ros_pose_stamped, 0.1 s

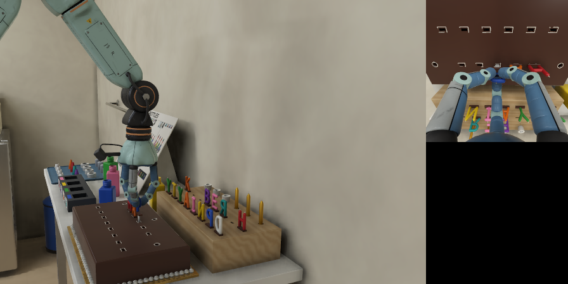R 415 9 121, -4 -1 -100, 49 87 -3, 7, tips 0 -11 146, 10 6 145, -11 6 146. Base. Camera 175 -924 433, 42 89 -17, 91 -42 2
pose: {position: {x: 0.4151, y: 0.0088, z: 0.1212}, orientation: {x: -0.254, y: -0.967, z: 0.012, w: 0.019}}
gripper: {position: 0.0070}
thumb: {thumb_x: 0.0000, thumb_y: -0.0110, thumb_z: 0.1461}
index: {index_x: 0.0101, index_y: 0.0055, index_z: 0.1454}
middle: {middle_x: -0.0105, middle_y: 0.0058, middle_z: 0.1464}
base: {forward: 0.0000, left: 0.0000, turn_left: 0.000}

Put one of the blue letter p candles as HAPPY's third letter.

pose: {position: {x: 0.4151, y: 0.0088, z: 0.1182}, orientation: {x: -0.254, y: -0.967, z: 0.012, w: 0.019}}
gripper: {position: 0.0000}
thumb: {thumb_x: 0.0000, thumb_y: -0.0070, thumb_z: 0.1442}
index: {index_x: 0.0071, index_y: 0.0035, index_z: 0.1434}
middle: {middle_x: -0.0045, middle_y: 0.0028, middle_z: 0.1434}
base: {forward: 0.0000, left: -0.0001, turn_left: 0.000}
